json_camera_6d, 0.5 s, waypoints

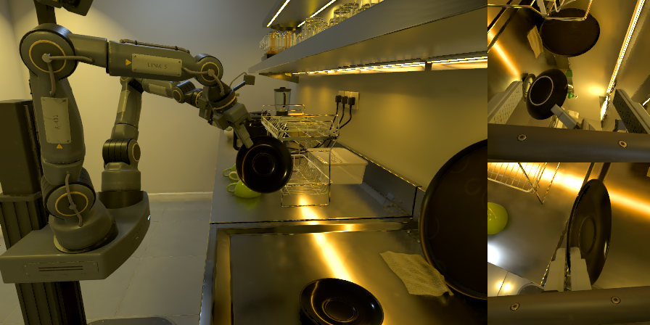R 9 -55 826, 44 74 52, 50 28 -82, 4. L -41 -170 1003, 79 40 -46, 21 -89 -41, 110. Camera 446, -1 -96 -27
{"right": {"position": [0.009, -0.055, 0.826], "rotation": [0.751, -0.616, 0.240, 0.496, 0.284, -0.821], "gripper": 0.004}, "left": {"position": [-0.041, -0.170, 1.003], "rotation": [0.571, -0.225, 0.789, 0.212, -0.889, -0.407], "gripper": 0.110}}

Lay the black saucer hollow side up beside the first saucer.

{"right": {"position": [0.046, 0.044, 0.810], "rotation": [0.432, -0.653, 0.622, 0.689, -0.206, -0.695], "gripper": 0.000}, "left": {"position": [-0.042, -0.170, 1.003], "rotation": [0.568, -0.239, 0.788, 0.205, -0.886, -0.416], "gripper": 0.110}}
